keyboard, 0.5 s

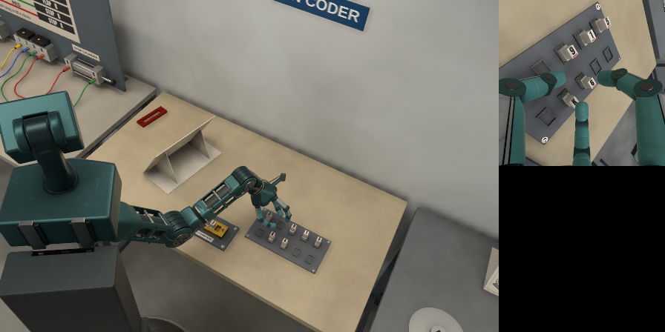R 188 1249 836, 56 75 -34, -11 -34 -93, 45, tips 0 -31 152, 26 15 153, -27 15 153. Base. Camera 1343, 5 76 65, 100 -7 0

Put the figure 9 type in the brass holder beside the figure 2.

> d52 f21 w1
